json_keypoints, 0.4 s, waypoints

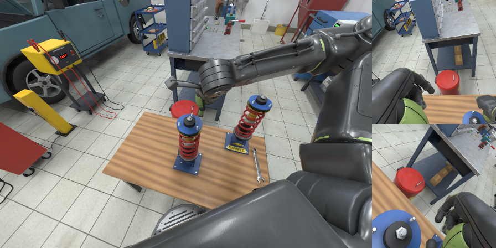R 416 -197 1076, 0 0 -100, 93 -37 0, 16, tips 17 25 106, 17 69 108, 7 43 73, -10 41 64, -22 39 59. L 405 -34 1403, -8 -36 -93, -98 20 0, 44, tips 15 -6 124, 15 -87 126, 6 -43 74, -10 -40 66, -22 -39 60. Base. Camera 96 -26 1423, 60 -22 -77, -34 -94 0
{"right": {"points": [415.9, -197.4, 1196.5, 399.1, -190.6, 1076.5, 432.6, -204.1, 1076.5], "thumb": [16.7, 25.1, 106.4], "index": [17.5, 69.2, 107.8], "middle": [6.6, 43.0, 73.5], "ring": [-9.7, 41.0, 64.2], "little": [-21.5, 39.2, 59.3]}, "left": {"points": [414.4, 9.9, 1514.0, 373.3, -27.4, 1402.8, 436.3, -40.4, 1402.5], "thumb": [15.1, -6.0, 124.5], "index": [14.8, -87.3, 125.5], "middle": [6.2, -43.3, 73.9], "ring": [-10.1, -40.4, 65.8], "little": [-21.6, -39.0, 59.5]}, "base": [0.0, 0.0, 0.000]}

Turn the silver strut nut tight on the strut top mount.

{"right": {"points": [415.0, -256.4, 1197.5, 397.9, -249.6, 1077.6, 431.7, -263.2, 1077.5], "thumb": [16.3, 25.3, 105.9], "index": [17.6, 69.6, 107.7], "middle": [6.6, 44.0, 74.5], "ring": [-9.7, 39.9, 65.8], "little": [-21.4, 38.8, 59.5]}, "left": {"points": [414.2, 7.3, 1514.0, 373.2, -29.8, 1402.7, 436.4, -42.9, 1402.5], "thumb": [14.4, -5.9, 124.5], "middle": [6.2, -43.0, 73.8], "ring": [-10.1, -40.3, 64.9], "little": [-21.4, -38.9, 59.6]}, "base": [0.0, -0.1, 0.000]}
